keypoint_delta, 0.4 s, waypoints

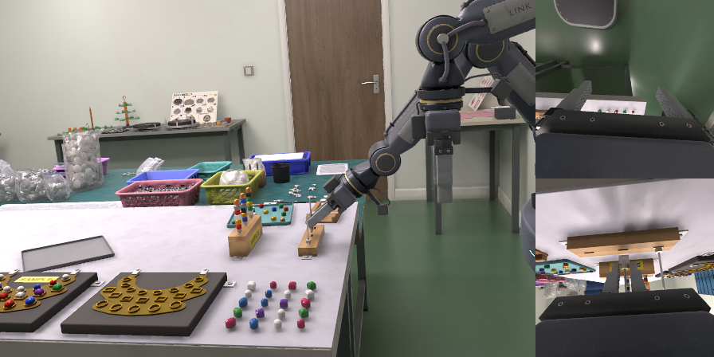R 75 385 1294, -75 64 15, -20 0 -98, 16. L 258 218 873, 0 100 0, -24 0 -97, 110. Base. Camera 1297, -2 21 98, 100 8 0

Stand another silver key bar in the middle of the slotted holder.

R500502501497501484503501515 L500500500500500500500500500 B500500500
